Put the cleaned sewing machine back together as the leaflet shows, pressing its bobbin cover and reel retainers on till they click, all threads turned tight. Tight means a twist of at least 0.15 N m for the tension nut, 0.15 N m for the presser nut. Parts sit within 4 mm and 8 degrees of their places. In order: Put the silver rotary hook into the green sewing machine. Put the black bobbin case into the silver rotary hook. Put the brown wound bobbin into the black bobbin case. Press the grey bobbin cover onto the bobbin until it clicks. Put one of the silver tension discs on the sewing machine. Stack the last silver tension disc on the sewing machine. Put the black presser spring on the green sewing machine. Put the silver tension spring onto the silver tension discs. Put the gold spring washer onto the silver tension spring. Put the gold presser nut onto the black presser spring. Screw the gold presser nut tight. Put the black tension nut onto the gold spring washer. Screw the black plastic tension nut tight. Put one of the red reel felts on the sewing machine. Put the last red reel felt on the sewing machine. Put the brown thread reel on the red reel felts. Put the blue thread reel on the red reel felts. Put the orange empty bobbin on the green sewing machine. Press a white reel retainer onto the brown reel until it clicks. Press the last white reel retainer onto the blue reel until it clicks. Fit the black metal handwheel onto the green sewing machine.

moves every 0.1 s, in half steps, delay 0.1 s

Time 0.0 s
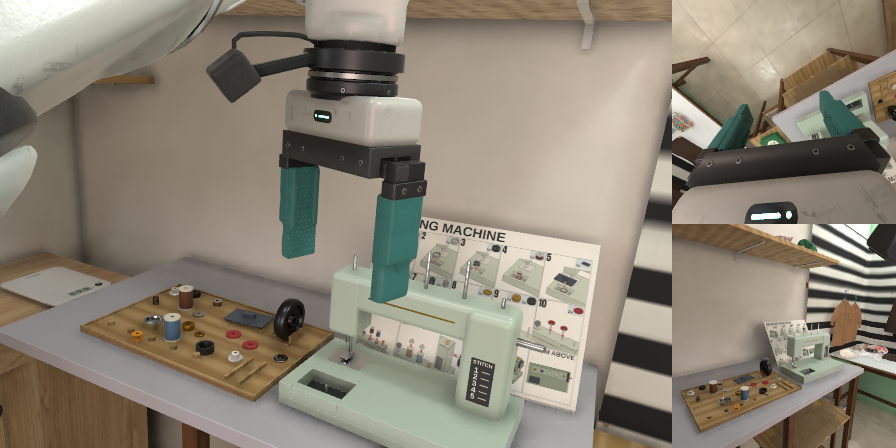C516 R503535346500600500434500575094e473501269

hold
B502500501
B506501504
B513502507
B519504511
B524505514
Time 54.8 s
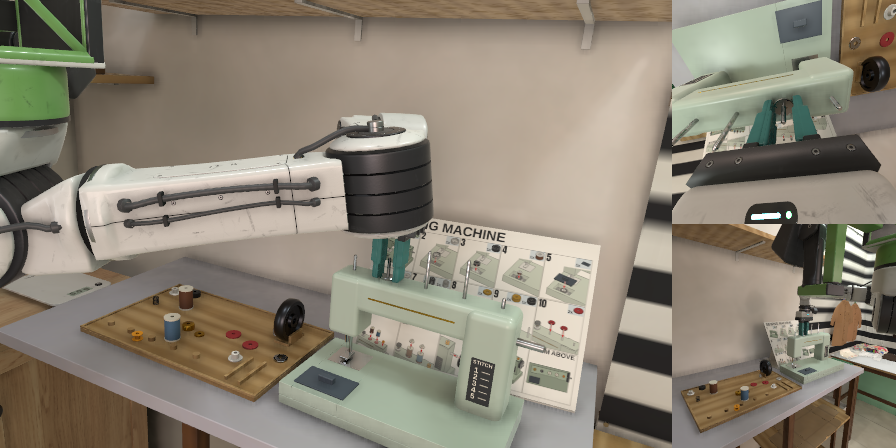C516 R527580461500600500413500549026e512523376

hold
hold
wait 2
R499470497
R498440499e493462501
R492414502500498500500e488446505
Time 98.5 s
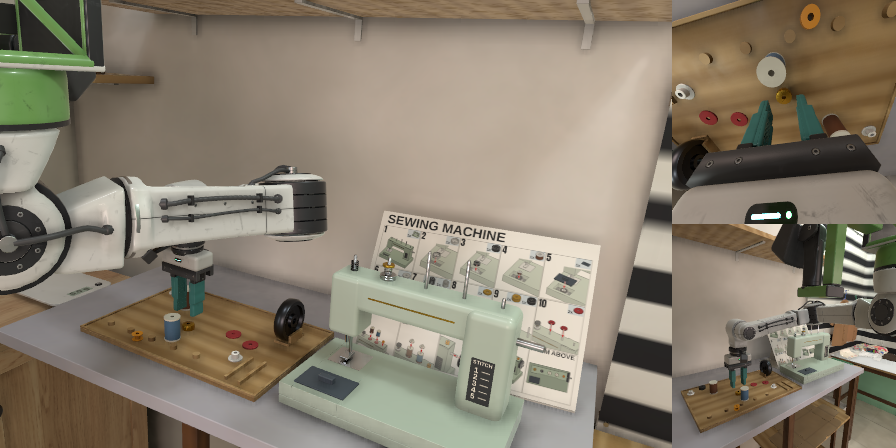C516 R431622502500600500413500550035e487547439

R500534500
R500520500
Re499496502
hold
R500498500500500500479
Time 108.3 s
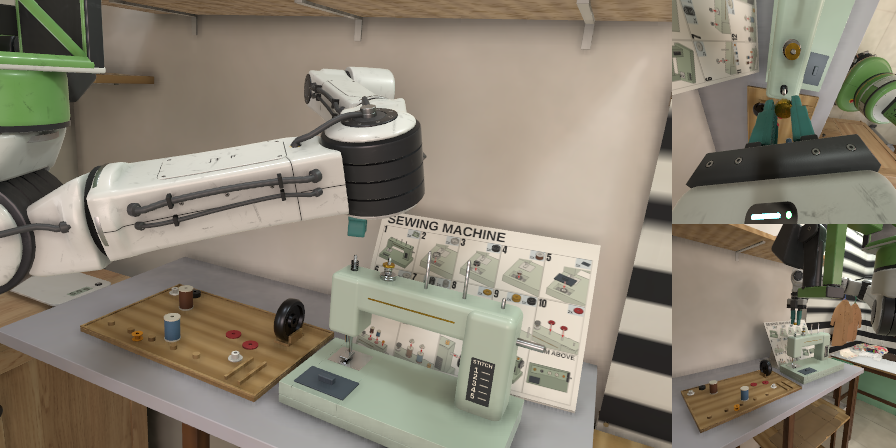C516 R513564469500600500486500401022e511519384

hold
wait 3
R500520500
R501540498e504514497
R501546498
R498536499
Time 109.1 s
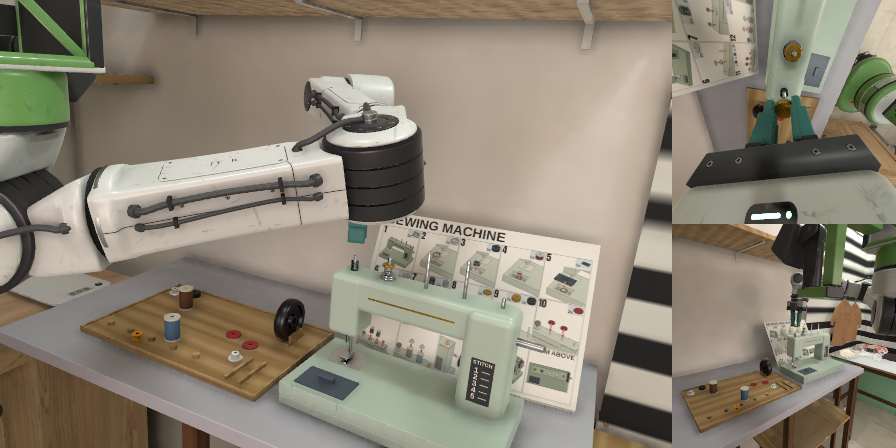C516 R513568469500600500486500401022e511521383

R500528500
R500522500
R500512500
hold
hold
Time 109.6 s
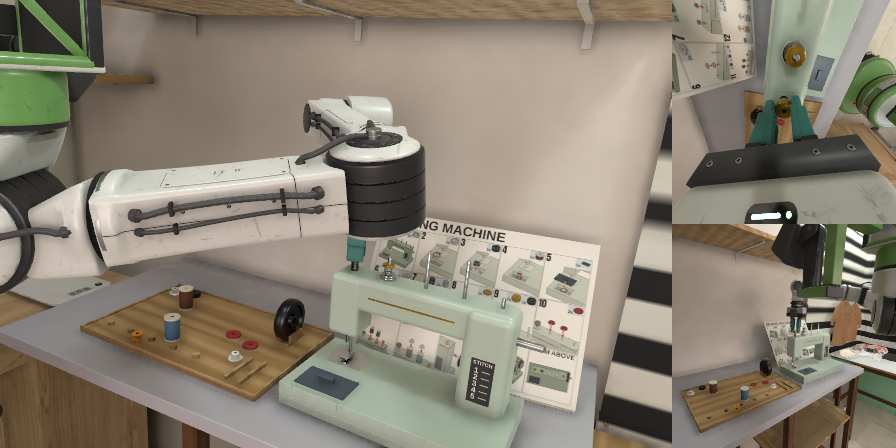C516 R513575469500600500486500401022e512525383

R500502500500544500500
R500502500500588500500e497484496
R500502500500608500500
R500502500500610500500e496480498
R500502500500610500500
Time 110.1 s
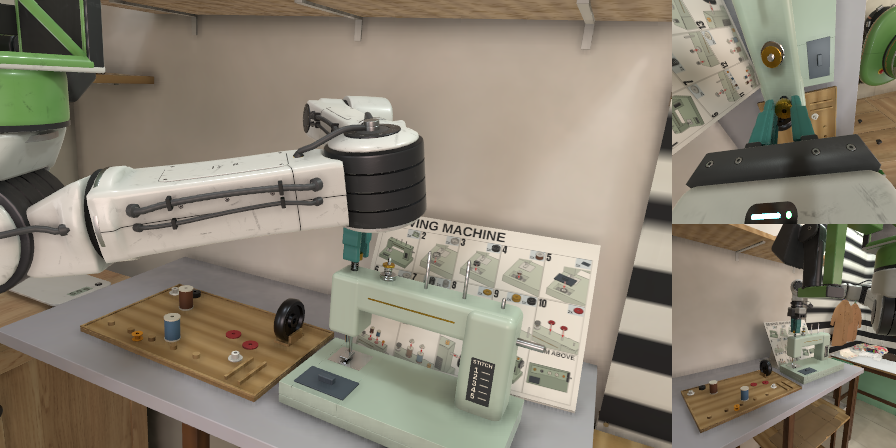C516 R513575469500600500440500420022e512523383

R500502500500610500500e496478500
R500502500500610500500
R500502500500610500500e495478502
R500502500500610500500
R502502501500610500500e494476503
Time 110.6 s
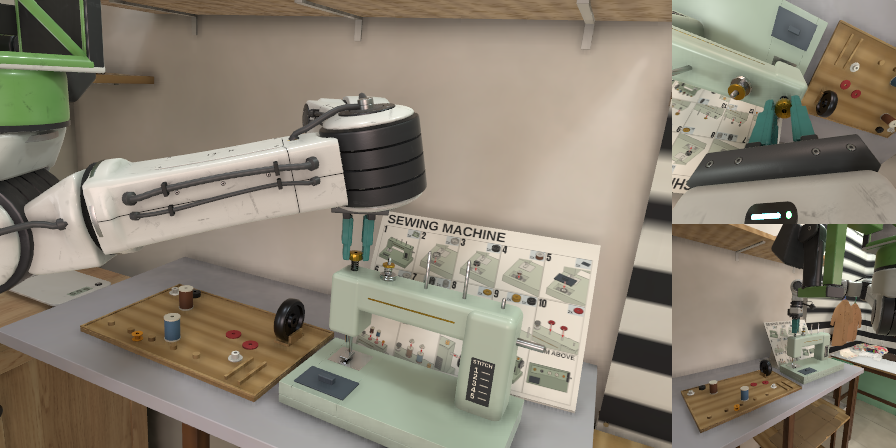C516 R513575469500600500400500507022e511517382

R502500501500610500500
R502500501500610500500e492474502
R502500501500610500500
R502500501500610500500
R502500501500610500500e500500500
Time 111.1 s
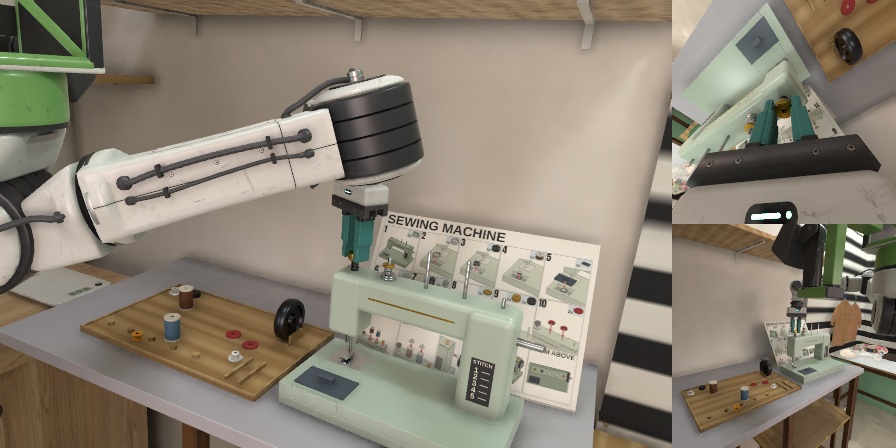C516 R513575469500600500451500587022e509511383

R503500499500610500500
R503500499500610500500
R503500499500610500500e501500498
R503500499501610498500
R503500499501604498500
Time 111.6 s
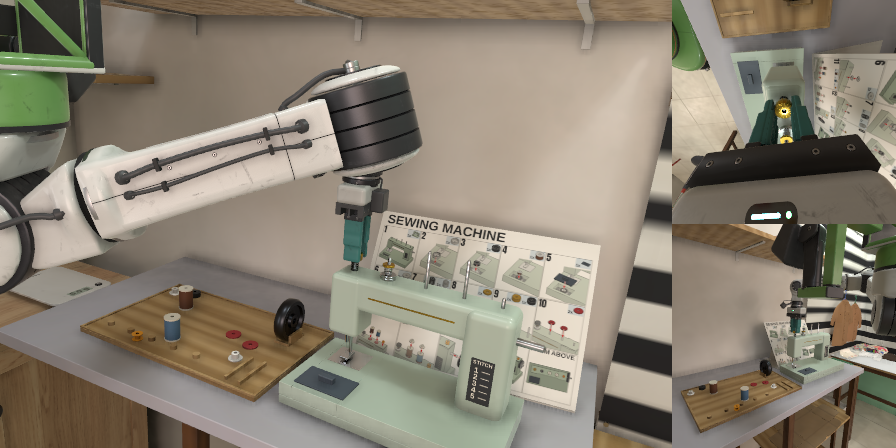C516 R513575469500600500547500588022e508510383

R503500499500566500500
R501500498500526500500
hold
hold
R501500498500500500510
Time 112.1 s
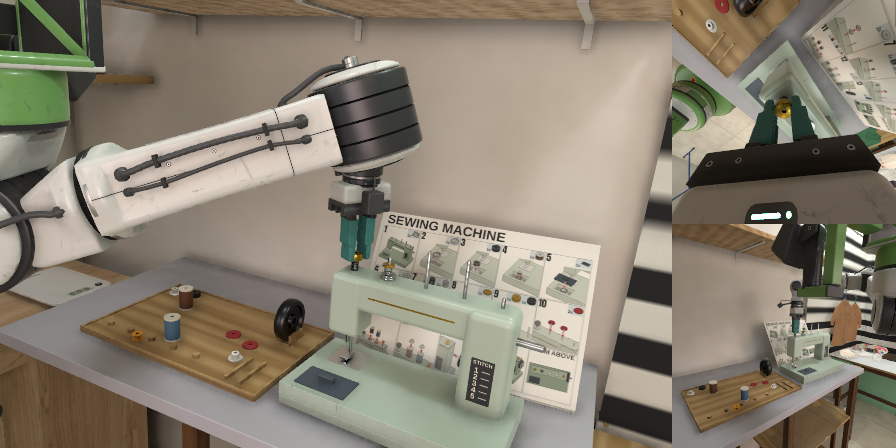C516 R513575469500600500584500555022e508508383

hold
hold
hold
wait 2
R500500500501492498500
R500500500500454500500
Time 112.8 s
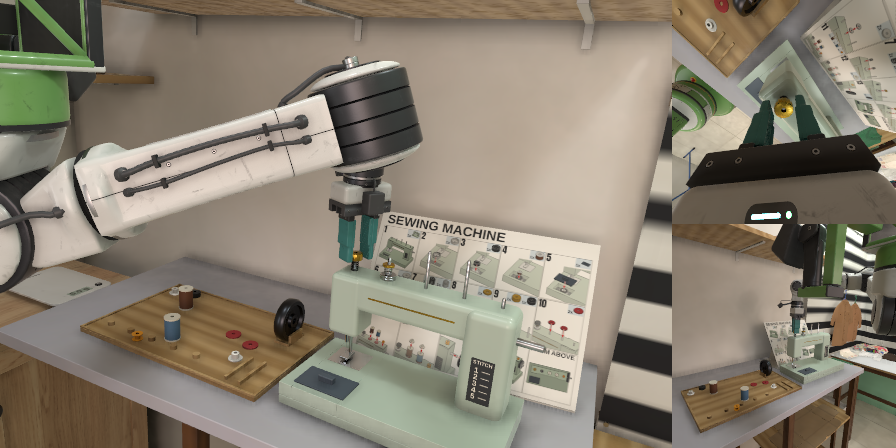C516 R513575469500600500583500555032e508508383

R500500500500414500500
R500498500500394500500e507524499
R500498500500390500500
R500498500500390500500
R500500500500390500500e506522501
